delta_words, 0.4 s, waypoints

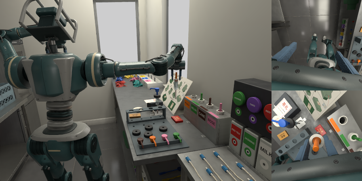R 270 275 1211, 3 98 20, 98 1 -21, 40. L -545 108 1230, 0 100 0, 100 0 -8, 110. Base. Camera 595, -1 28 96, 100 5 0

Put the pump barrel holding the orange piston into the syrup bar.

R right 79 up 38 near 12 cw 17 close 3 L right 0 B500499500
